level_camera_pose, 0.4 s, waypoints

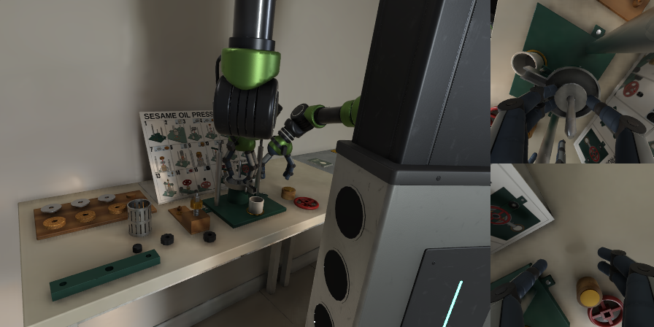R 140 365 999, -4 99 13, 96 0 26, 76, tips 0 -47 146, 12 46 147, -12 46 147. L 6 326 859, 0 100 0, -87 0 50, 40, tips 0 28 145, 12 -30 147, -12 -29 146. Base. Camera 1242, 2 31 95, 100 -8 0
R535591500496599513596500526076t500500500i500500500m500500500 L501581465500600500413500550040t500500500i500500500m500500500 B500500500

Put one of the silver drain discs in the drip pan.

Ri500501500m500501500 L501583465500600500414500550026t500496499i500504499m500502499
